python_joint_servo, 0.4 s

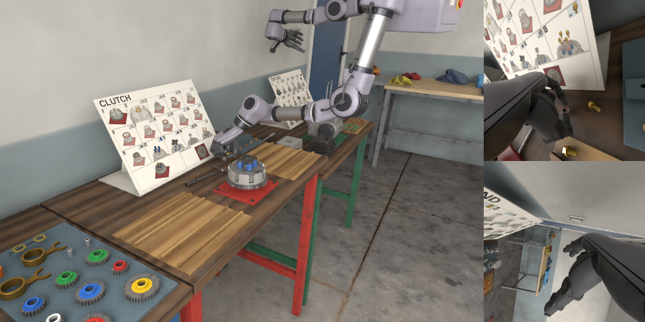R joints 71 -4 17 104 97 -152, 643 -365 338, -59 -67 -45, 68 -71 16, 96, tips 15 -12 123, 26 105 124, 5 106 125, -16 106 122, -40 102 103. L joints 0 9 78 -24 -56 62, 451 418 8, 0 1 -100, -64 -77 -1, 6, tips 15 -30 108, 22 -59 110, 5 -43 65, -12 -41 58, -27 -38 53. Torso joints 599. Base. Camera -322 1226 492, 59 -70 -40, -76 -65 2
right.servo_j([1.247, -0.068, 0.295, 1.816, 1.686, -2.654])
right.gripper.move(0.096)
right.move_thumb(0.015, -0.012, 0.123)
right.move_index(0.026, 0.105, 0.124)
right.move_middle(0.005, 0.106, 0.125)
right.move_ring(-0.016, 0.106, 0.122)
right.move_little(-0.040, 0.102, 0.103)
left.servo_j([0.005, 0.159, 1.355, -0.422, -0.980, 1.079])
left.gripper.move(0.006)
left.move_thumb(0.015, -0.030, 0.108)
left.move_index(0.022, -0.059, 0.110)
left.move_middle(0.005, -0.043, 0.065)
left.move_ring(-0.012, -0.041, 0.058)
left.move_little(-0.027, -0.038, 0.053)
torso.move(0.599)
base.move(0.000, 0.000, 0.000)

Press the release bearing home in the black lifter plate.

right.servo_j([1.248, -0.068, 0.293, 1.816, 1.686, -2.653])
left.servo_j([-0.026, 0.184, 1.561, -0.368, -1.152, 1.021])
left.gripper.move(0.000)
left.move_thumb(0.017, -0.033, 0.107)
left.move_index(0.022, -0.055, 0.107)
left.move_middle(0.005, -0.044, 0.064)
left.move_ring(-0.012, -0.042, 0.057)
left.move_little(-0.027, -0.039, 0.052)
